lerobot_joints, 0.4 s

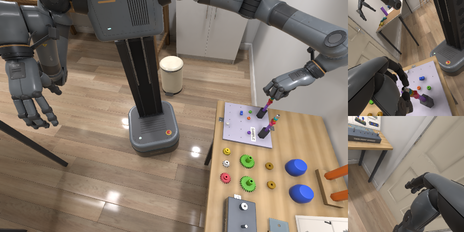R joints 14 28 -3 144 25 -115 29, 459 -244 277, 0 0 -100, 100 0 0, 96, tips 17 -13 122, 29 106 123, 6 107 125, -18 107 121. L joints 24 74 -15 71 111 -100 -97, 477 511 150, 0 1 -100, 8 100 1, 3, tips 17 -31 108, 25 -58 109, 6 -44 67, -13 -42 59. Torso joints 682. Base. Camera 826 41 639, -57 11 -81, 21 98 -2
{"right_j1.pos": 14.5, "right_j2.pos": 28.3, "right_j3.pos": -2.9, "right_j4.pos": 143.8, "right_j5.pos": 25.0, "right_j6.pos": -115.2, "right_j7.pos": 29.5, "right_grip.pos": 100, "right_thumb_x.pos": 16.8, "right_thumb_y.pos": -12.7, "right_thumb_z.pos": 121.9, "right_index_x.pos": 29.1, "right_index_y.pos": 105.9, "right_index_z.pos": 123.5, "right_middle_x.pos": 5.6, "right_middle_y.pos": 107.0, "right_middle_z.pos": 124.6, "right_ring_x.pos": -18.0, "right_ring_y.pos": 106.8, "right_ring_z.pos": 121.1, "left_j1.pos": 24.3, "left_j2.pos": 74.4, "left_j3.pos": -15.2, "left_j4.pos": 71.0, "left_j5.pos": 111.2, "left_j6.pos": -100.2, "left_j7.pos": -97.2, "left_grip.pos": 3, "left_thumb_x.pos": 16.5, "left_thumb_y.pos": -31.2, "left_thumb_z.pos": 107.6, "left_index_x.pos": 24.9, "left_index_y.pos": -57.9, "left_index_z.pos": 109.0, "left_middle_x.pos": 5.6, "left_middle_y.pos": -44.2, "left_middle_z.pos": 66.9, "left_ring_x.pos": -13.5, "left_ring_y.pos": -42.4, "left_ring_z.pos": 59.0, "t1.pos": 682.3, "forward.pos": 0.0, "left.pos": 0.0, "turn_left.pos": 0.0}

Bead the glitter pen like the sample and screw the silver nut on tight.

{"right_j1.pos": 14.3, "right_j2.pos": 28.3, "right_j3.pos": -2.9, "right_j4.pos": 143.7, "right_j5.pos": 24.9, "right_j6.pos": -114.9, "right_j7.pos": 29.4, "right_grip.pos": 100, "right_thumb_x.pos": 16.8, "right_thumb_y.pos": -12.7, "right_thumb_z.pos": 121.9, "right_index_x.pos": 29.1, "right_index_y.pos": 105.9, "right_index_z.pos": 123.5, "right_middle_x.pos": 5.6, "right_middle_y.pos": 107.0, "right_middle_z.pos": 124.6, "right_ring_x.pos": -18.0, "right_ring_y.pos": 106.8, "right_ring_z.pos": 121.1, "left_j1.pos": -5.4, "left_j2.pos": 88.5, "left_j3.pos": -1.2, "left_j4.pos": 90.5, "left_j5.pos": 120.1, "left_j6.pos": -62.5, "left_j7.pos": -60.6, "left_grip.pos": 9, "left_thumb_x.pos": 16.5, "left_thumb_y.pos": -28.7, "left_thumb_z.pos": 107.5, "left_index_x.pos": 25.0, "left_index_y.pos": -63.4, "left_index_z.pos": 109.0, "left_middle_x.pos": 5.6, "left_middle_y.pos": -44.2, "left_middle_z.pos": 72.0, "left_ring_x.pos": -13.5, "left_ring_y.pos": -40.8, "left_ring_z.pos": 64.0, "t1.pos": 683.0, "forward.pos": 0.0, "left.pos": 0.0, "turn_left.pos": 0.0}
